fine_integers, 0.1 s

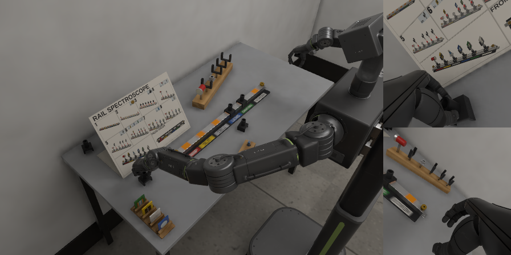R 438 -390 212, 0 0 -100, 100 0 0, 37, tips 13 15 105, 20 64 105, 6 64 105, -8 34 56, -18 33 50. L 589 504 45, 0 0 -100, -97 -26 0, 9, tips 12 -23 104, 13 -53 105, 6 -37 58, -8 -34 52, -17 -33 47. Base. Camera -100 952 1113, 48 -52 -71, -73 -68 -1
43838,-39024,21210,22211,22202,-10,3656,1271,1472,10483,2015,6368,10499,556,6408,10547,-837,3395,5555,-1776,3271,5006,58940,50353,4549,-24916,19117,47,864,1248,-2347,10407,1281,-5263,10498,565,-3680,5780,-846,-3384,5231,-1731,-3293,4686,0,0,0

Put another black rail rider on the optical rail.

43825,-39013,21222,22208,22199,-4,3665,1285,1468,10487,2014,6375,10499,558,6405,10550,-852,3416,5532,-1753,3264,5010,58921,49411,6587,-24498,19678,-22,0,1354,-3684,10016,1474,-3916,10041,561,-3677,5603,-853,-3392,5141,-1745,-3292,4542,1,0,0
